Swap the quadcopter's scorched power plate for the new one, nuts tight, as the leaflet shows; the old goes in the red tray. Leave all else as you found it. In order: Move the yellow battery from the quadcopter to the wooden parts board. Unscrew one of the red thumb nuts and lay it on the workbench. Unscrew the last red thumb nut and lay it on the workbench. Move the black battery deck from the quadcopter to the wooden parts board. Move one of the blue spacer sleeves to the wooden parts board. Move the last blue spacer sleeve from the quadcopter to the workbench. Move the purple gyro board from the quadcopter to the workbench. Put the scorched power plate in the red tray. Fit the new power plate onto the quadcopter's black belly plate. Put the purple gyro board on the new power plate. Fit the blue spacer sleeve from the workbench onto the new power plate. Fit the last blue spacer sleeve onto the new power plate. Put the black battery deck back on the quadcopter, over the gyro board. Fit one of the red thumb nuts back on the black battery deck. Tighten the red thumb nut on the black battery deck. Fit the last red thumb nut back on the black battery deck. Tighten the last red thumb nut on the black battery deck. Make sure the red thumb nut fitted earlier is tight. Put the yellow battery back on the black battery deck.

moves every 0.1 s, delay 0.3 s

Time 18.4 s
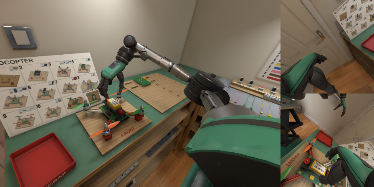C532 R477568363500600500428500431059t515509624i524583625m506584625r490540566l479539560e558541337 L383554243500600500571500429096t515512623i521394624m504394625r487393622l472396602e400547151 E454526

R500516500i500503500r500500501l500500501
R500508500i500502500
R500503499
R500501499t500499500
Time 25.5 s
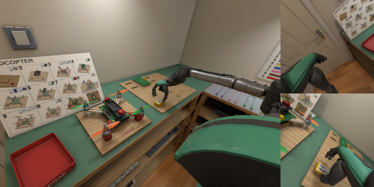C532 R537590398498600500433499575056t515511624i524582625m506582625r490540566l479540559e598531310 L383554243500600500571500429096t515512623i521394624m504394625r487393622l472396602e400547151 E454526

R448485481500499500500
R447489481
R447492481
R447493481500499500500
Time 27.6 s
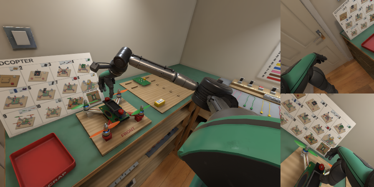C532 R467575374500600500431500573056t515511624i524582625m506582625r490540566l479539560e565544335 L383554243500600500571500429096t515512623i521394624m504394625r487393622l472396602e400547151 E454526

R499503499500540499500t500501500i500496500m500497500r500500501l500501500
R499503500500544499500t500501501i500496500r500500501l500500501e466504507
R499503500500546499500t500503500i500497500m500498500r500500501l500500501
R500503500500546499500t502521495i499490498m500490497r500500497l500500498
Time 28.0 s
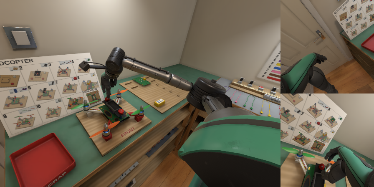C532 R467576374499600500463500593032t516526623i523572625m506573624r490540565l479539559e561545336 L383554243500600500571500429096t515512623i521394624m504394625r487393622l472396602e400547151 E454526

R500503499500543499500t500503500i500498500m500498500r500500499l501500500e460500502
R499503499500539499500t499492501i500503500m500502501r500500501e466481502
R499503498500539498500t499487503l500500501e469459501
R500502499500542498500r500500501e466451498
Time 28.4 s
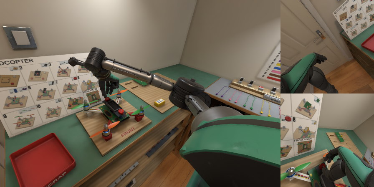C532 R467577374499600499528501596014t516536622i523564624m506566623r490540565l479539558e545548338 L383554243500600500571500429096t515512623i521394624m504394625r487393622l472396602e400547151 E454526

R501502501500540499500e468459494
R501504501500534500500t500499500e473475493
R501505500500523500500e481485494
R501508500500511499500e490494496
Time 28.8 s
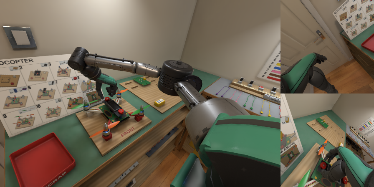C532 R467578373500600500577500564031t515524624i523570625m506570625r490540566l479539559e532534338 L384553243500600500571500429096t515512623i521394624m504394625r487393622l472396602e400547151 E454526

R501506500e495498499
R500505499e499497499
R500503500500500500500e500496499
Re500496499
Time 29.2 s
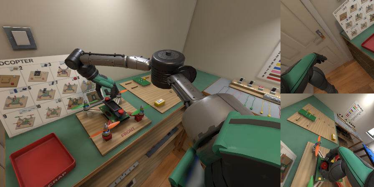C532 R467581374500600500591500540031t515523624i523570625m506570625r490540566l479539559e523527336 L383554243500600500571500429096t515512623i521394624m504394625r487393622l472396602e400547151 E454526

hold
R500501499m500501501e499496499
Re499496499
hold
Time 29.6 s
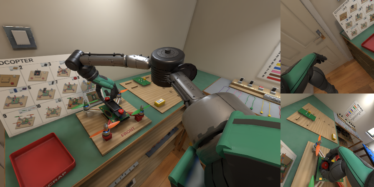C532 R467582374500600500592500540031t515523624i523570625m506570625r490540566l479539559e523525336 L384554243500600500571500429096t515512623i521394624m504394625r487393622l472396602e400547151 E454526

hold
hold
Rt500503500i500499501m500498501
Rt500508500i500493500m500492500
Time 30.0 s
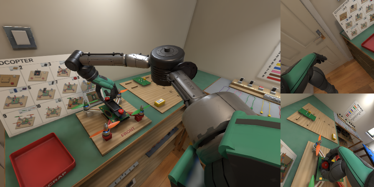C532 R467582373500600500591500540031t515523624i523570625m507570625r490540566l479539559e522524335 L384554243500600500571500429096t515512623i521394624m504394625r487393622l472396602e400547151 E454526

Rt500510500i500490500m500495500
Rt500504500i500495500m499494500
R500499500t500499500i500500499m500499500
Rt501507497i499497498m500496498r500500499l500500499
Rt501516495i499492498m500493497r500500497l500500497
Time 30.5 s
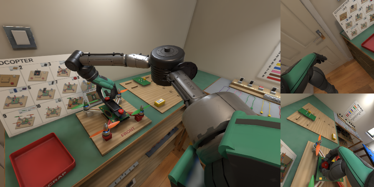C532 R467582373500600500591500540020t515529624i524565625m507564625r490540566l479539559e522524335 L384554243500600500571500429096t515512623i521394624m504394625r487393622l472396602e400547151 E454526

Rt501514495i499493498l501500497
Rt501513496r500500497
R500498500500497501500i499493498r500500497l501501498
R500498500500492501500r500500497l501501498
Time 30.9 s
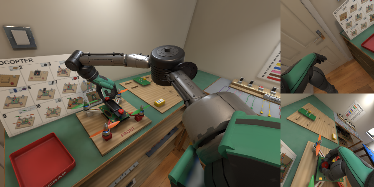C532 R467582373500600500592500540017t515531624i524564625m507563625r490540565l478539558e522524335 L384554243500600500571500429096t515512623i521394624m504394625r487393622l472396602e400547151 E454526

R500498500500485500500r500500497l500500498
R500498500500479500500t501515496i499492498m499493497r500500497l500500498
R501498500500474501500t500513496i499493498m500494497l500500498
R501498500500469501500t500515496m500493497r500501497l500501498e526493503
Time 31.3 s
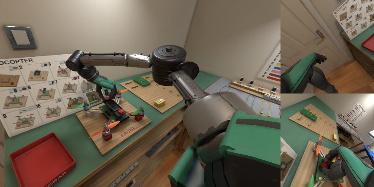C532 R467582373500600500589500545017t516531624i524563625m506562625r490540561l479540555e524524336 L384554243500600500571500429096t515512623i521394624m504394625r487393622l472396602e400547151 E454526

R501498500500467501500t500514496l500501498
R500498500500468500500t501516495i498492498
R500499500500472500500t501518493i498491497m500492496r499501499l500501499
R500499500500476501500t501519493m499491496
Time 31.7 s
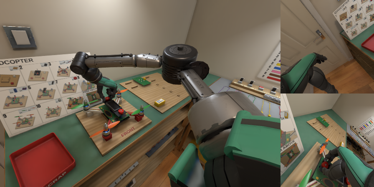C532 R467582373500600500567500574016t516531624i524563625m506562625r491540558l479540553e533522337 L384554243500600500570500429096t515512623i521394624m504394625r487393622l472396602e400547151 E454526

R500498500500482501500t501516495i499492498m500493497r499502499e518499499
R500498499500488500500t500513496i499494498m500494497
R500498499500494500500t500514496
Rt500516495i498492497m500492497
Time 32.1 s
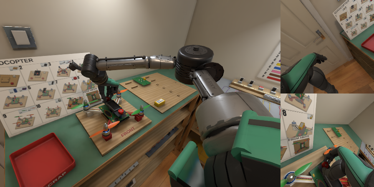C532 R467582374500600500531500595016t516531624i524563625m506562625r490541556l478542551e543522337 L383554243500600500571500429096t515512623i521394624m504394625r487393622l472396602e400547151 E454526

Rt501518494i498491497
Rt501519493m500491496
R500499500
R500499500500494500500
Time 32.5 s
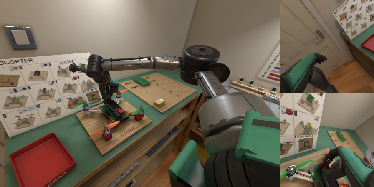C532 R467582373500600500520500598016t515531624i524563625m506562625r490542556l478542551e546522337 L384554243500600500571500429096t515512623i521394624m504394625r487393622l472396602e400547151 E454526

R500498500500487500500
R500498500500477501500t501516495i499492498m499492497
R500499500500468501500t501518494i498491497
R501499500500459501500m500491496e534508494
R501499500500453501500t501519493m500491496
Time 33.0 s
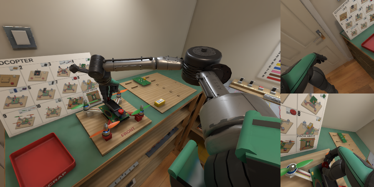C532 R467582373500600500511500599016t515532624i524563625m507562625r490542556l478542551e549522337 L384554243500600500571500429096t515512623i521394624m504394625r487393622l472396602e400547151 E454526

R501499499500451501500
R500499499500451501500
R500499500500453501500
R500499500500455501500t499517494i499490497e504503500
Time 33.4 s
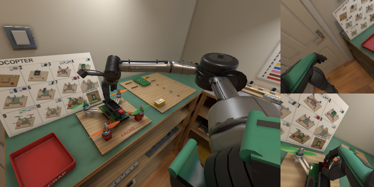C532 R467582374500600500456501590016t516532624i523563625m506562625r490542556l478542551e562526335 L384554243500600500570500429096t515512623i521394624m504394625r487393622l472396602e400547151 E454526

R500499500499455501500t498514496i499491498m500492497
R500499500499455501500t498516495i499490497m500491496
R500500499499455501500t499518494
R500500499499452501500
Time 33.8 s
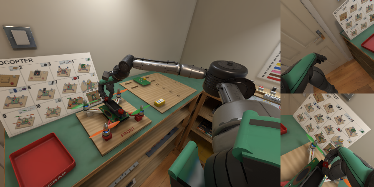C532 R467582373501600500409501542015t516532623i523564625m506562625r490542556l478542551e567529333 L383554243500600500571500429096t515512623i521394624m504394625r487393622l472396602e400547151 E454526

R500500499499450501500e460502509
R500500499500449501500
R500500499500451501500
R499500499499457500500
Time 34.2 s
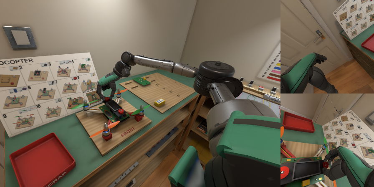C532 R467582374500600500403500477016t514532624i524563625m506562625r490542556l478542551e559531336 L383554243500600500571500429096t515512623i521394624m504394625r487393622l472396602e400547151 E454526

R499500499500465500500
R500500499500475500500t503518494
R500500499500484499500
R500500499500492499500
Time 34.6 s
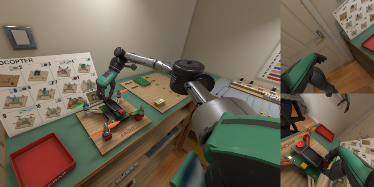C532 R467582374499600499440499420015t514532624i524562625m506562625r490542556l478542551e538533339 L384554243500600500571500429096t515512623i521394624m504394625r487393622l472396602e400547151 E454526

hold
R501500499
hold
R501499499501503499500t501511497i499494498m500495498e505495501
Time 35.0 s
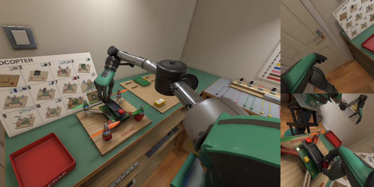C532 R467582374499600499463499407015t515532624i524562625m506562625r490542556l478542551e528534338 L384554243500600500571500429096t515512623i521394624m504394625r487393622l472396602e400547151 E454526

R501495499500510499500t500502500i500499500m500499500
R501492499500522500500t500499500i500501500m500501500
R501493500501538500500t501499500i500502500m500501500
R502497500501550499500t501499500i500502500m500503500e562493499
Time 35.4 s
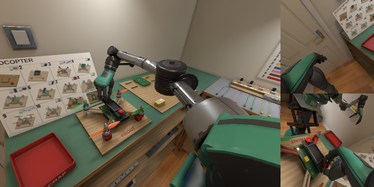C532 R467582374500600500462499407016t514531624i524562625m506562625r490542556l478542551e528533338 L384554243500600500571500429096t515512623i521394624m504394625r487393622l472396602e400547151 E454526

R501499500500555500500t500495500i500505500m500506500r500499502l500499502
R500499499500555501500t500495500r500499504l501498503
R500499499500553501500i500504500r501497505l501498505
R500499499500550500500t501498500r500499506l500499503
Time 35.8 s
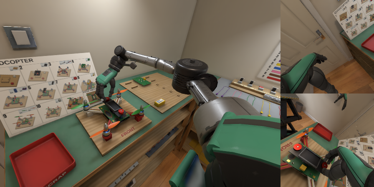C532 R467580374501600501423501436019t515530624i524564625m506564625r490542556l478542551e546531339 L383554243500600500571500429096t515512623i521394624m504394625r487393622l472396602e400547151 E454526

R500499500500547500500e523494492
R499499500501545500500r500501503l500500502
R499499499501545500500r500500502
R500501499501546500500r500500502
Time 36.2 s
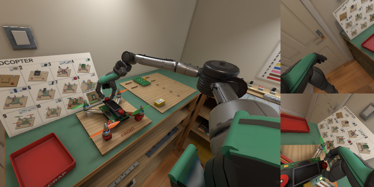C532 R467580373501600499400501508028t515525624i524569625m506569625r490540562l479540555e564530335 L383554243500600500571500429096t515512623i521394624m504394625r487393622l472396602e400547151 E454526

R500500500501547500500l500500502
R499500501500550499500r500500501
R499500501500553499500
R500500500500555498500l501500501e455486507
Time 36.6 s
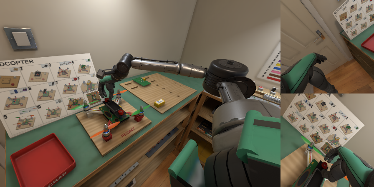C532 R467581373500600499426500568029t515525624i524569625m506569625r490540565l478540557e567528334 L383554243500600500571500429096t515512623i521394624m504394625r487393622l472396602e400547151 E454526

R500500500500556498500
R499499501500556498500e446488502
R499499500500556498500
R500499499500556497500e446497496
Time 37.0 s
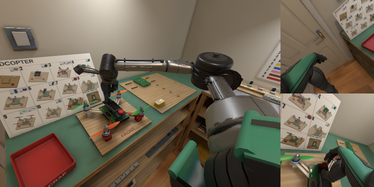C532 R467581373498600499493501600029t515525624i524569625m506569625r490540566l478540559e554524337 L383554243500600500571500429096t515512623i521394624m504394625r487393622l472396602e400547151 E454526

R500501499499552497500
R500503499500539498500
R500507499500525499500e477504496
R501505500500512499500
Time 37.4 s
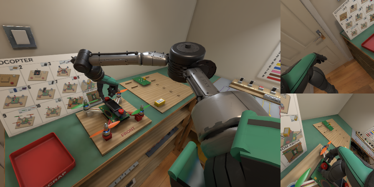C532 R467580374498600500568501573029t515525624i524569625m506569625r490540566l479539559e533521337 L384553243500600500571500429096t515512623i521394624m504394625r487393622l472396602e400547151 E454526

hold
hold
R500499499
Rt500503500i499498500m500497500
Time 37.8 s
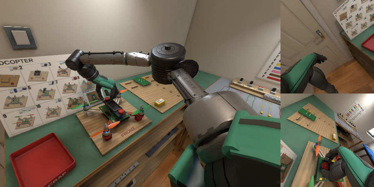C532 R467582374500600500592500540029t515525624i524569625m506569625r490540566l479539559e522522335 L384554243500600500571500429096t515512623i521394624m504394625r487393622l472396602e400547151 E454526

Rt500504500i499492500m500496500
Rt500504500i500491500m500496500
Rt500504500i500496500m500496500
Rt500499500i500501500m500496500
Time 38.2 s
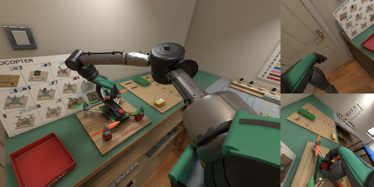C532 R467582374500600500592500540028t515525624i524569625m506568625r490540566l479539559e522522335 L383554243500600500571500429096t515512623i521394624m504394625r487393622l472396602e400547151 E454526

Rm500496500
R500500500t500506498i499496499m500499499r500500499l500500499
Rt501510498i499493499m500498499r500500497l500500497
R500500500500499500500m500498498
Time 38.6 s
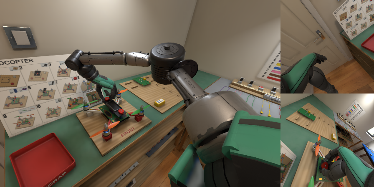C532 R467582374500600500592500540020t515528624i524563625m506563625r490540566l479539559e522522335 L383554243500600500571500429096t515512623i521394624m504394625r487393622l472396602e400547151 E454526

R500500500500493500500t501509498m500496499r500500497
R500500500500485501500t501511497i499494498m500495498r500500497l501501498
R500499500500475501500t501513496i499493497l501501498
R500500500500465501500r500500497l501501498
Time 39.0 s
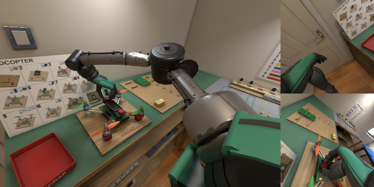C532 R467582374500600500591500541017t515530624i523562626m506562625r490540563l479540557e522522335 L383554243500600500571500429096t515512623i521394624m504394625r487393622l472396602e400547151 E454526

R500500500500456500500m500495498r500500497l500500498e536494503
R500499500500450500500t501514496i499492498m500494498l500500498
R500499500500447501500t501517495i499491497m500493497r500501497l500500498e550499500
R501499500500446501500t501519494i498490497m500492497l500501498
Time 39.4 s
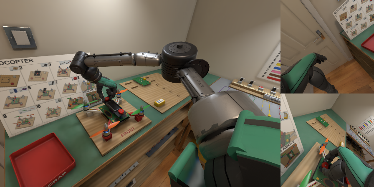C532 R467582374499600500566501575016t516530624i524562625m506562625r490540560l479541554e530521336 L383554243500600500571500429096t515512623i521394624m504394625r487393622l472396602e400547151 E454526

R501499499500446501500
R500499500500447501500t501519494i498489497m500491497r499501499
R500499500500448501500e538512492
R501499500500449501500
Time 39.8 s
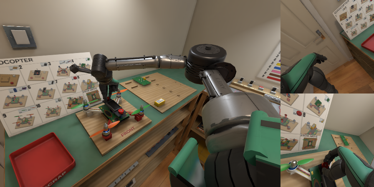C532 R467582373500600500495500600016t516531624i524561625m506562624r490541557l479541552e550520336 L384553243500600500570500429096t515512623i521394624m504394625r487393622l472396602e400547151 E454526

R501500500499452501500m500491496r500502499
R500500500499454501500
R500500500499456501500
R500500500499456502500
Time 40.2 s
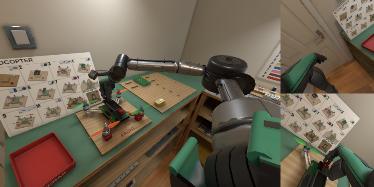C532 R467582373501600500428500569015t516531624i524562626m506562625r490542556l478542551e565526334 L384553243500600500570500429096t515512623i521394624m504394625r487393622l472396602e400547151 E454526

R501500500500454501500
R500500500500450501500
R500500500500447501500
R500501500500446501500
